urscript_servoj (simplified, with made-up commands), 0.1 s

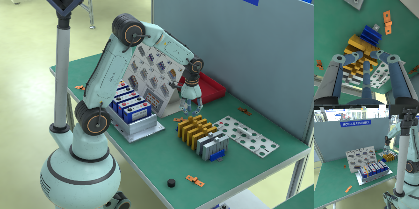R joints 7 11 110 1 48 -7, 418 -50 132, 0 -1 -100, 100 0 0, 22, tips 0 -19 147, 17 9 146, -16 9 147. Torso joints 206. Base. Camera -502 -1191 1153, 45 70 -56, 84 -54 0
servoj([0.1141, 0.1975, 1.9194, 0.0178, 0.8418, -0.1285])
rq_move(216)
set_thumb([0.000, -0.019, 0.147])
set_index([0.017, 0.009, 0.146])
set_middle([-0.016, 0.009, 0.147])
set_torso([0.206])
set_base([0.000, 0.000, 0.0000])

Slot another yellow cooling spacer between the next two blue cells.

servoj([0.1143, 0.2106, 1.9280, 0.0172, 0.8202, -0.1285])
rq_move(215)
set_thumb([0.000, -0.020, 0.146])
set_middle([-0.017, 0.009, 0.146])
